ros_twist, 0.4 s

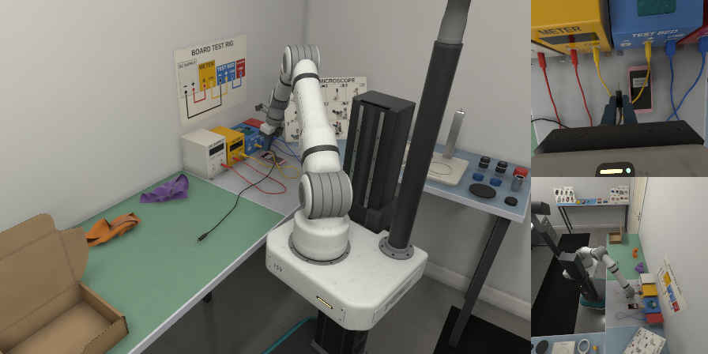R -290 -566 85, 4 -23 -97, -98 -18 0, 10. Base. Camera 715 462 800, -60 -61 -51, -72 69 2

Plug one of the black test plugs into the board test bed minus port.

twist: {linear: {x: -0.028, y: -0.068, z: -0.043}, angular: {x: 0.00, y: 0.00, z: 0.00}}
gripper: {position: 0.000}
cmd_vel: {linear: {x: 0.000, y: 0.000}, angular: {z: 0.000}}
